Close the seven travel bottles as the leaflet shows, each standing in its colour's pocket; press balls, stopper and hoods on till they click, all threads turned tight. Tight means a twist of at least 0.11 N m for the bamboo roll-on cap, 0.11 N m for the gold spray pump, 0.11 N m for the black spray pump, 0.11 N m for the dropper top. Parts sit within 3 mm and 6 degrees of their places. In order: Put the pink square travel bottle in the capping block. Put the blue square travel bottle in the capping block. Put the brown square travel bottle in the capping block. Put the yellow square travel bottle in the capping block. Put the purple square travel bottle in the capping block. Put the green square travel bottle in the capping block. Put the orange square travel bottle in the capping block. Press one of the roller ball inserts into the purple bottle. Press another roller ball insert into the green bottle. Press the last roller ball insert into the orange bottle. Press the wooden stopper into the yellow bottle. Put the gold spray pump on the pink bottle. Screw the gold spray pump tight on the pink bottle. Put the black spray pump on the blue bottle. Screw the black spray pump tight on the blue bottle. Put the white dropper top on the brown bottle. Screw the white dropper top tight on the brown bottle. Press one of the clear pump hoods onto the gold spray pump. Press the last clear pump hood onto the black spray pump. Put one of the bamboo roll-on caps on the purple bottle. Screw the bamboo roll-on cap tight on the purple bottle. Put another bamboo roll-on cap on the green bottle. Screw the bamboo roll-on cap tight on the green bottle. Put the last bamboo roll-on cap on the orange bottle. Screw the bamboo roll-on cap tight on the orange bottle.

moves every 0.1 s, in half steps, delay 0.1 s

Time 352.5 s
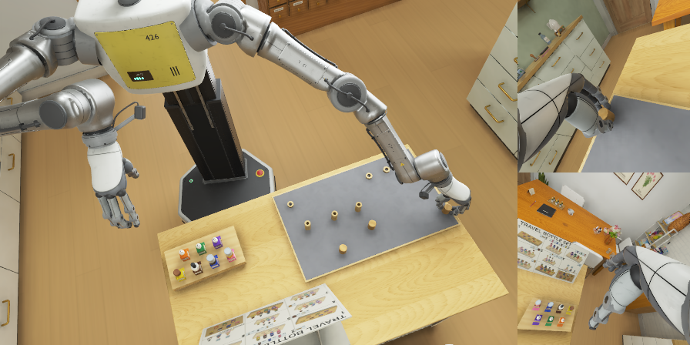C559 R402678338500600500506500400104t509490633i525612635m507613635r489613631e313631362 L616807377500600500408500539020t515470634i526435635m507433636r489457571e530709430

Lt501490498i499502499m500503498r500500498
Lt502483496i499505498m500505497r500500497
L494488503t501483496i499507498m500507497r500500497
L494480503t501485495i498509497m499509496r500500497
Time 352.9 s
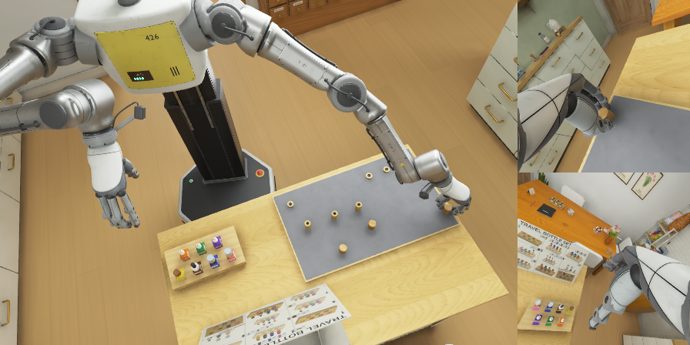C559 R402678338500600500505500400104t509490633i525612635m507613635r489613631e313631362 L616807377500600500408500539017t516467634i526434635m507433635r489457569e530709430

L494464505t501485495r500500497
L494448505t501485496r500500497
L494428503t501485496m500509497r500499497
L490416495t501485495r500499497
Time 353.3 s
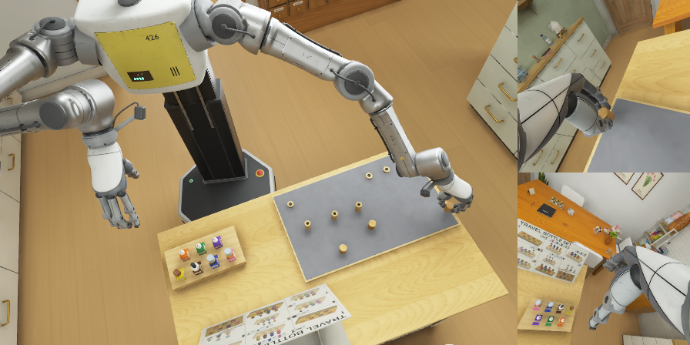C559 R402678338500600500506500400104t509490633i525612635m507613635r489613631e313631362 L616801376500600500408500539017t516467634i525435635m506434635r489457565e537701437

L481410471499508501500t501484495m500508497r500499497
L469414444499514501500t501484495e519432491
L451434422501518501500t500484496r500499498
L437454416501518501500t500484496
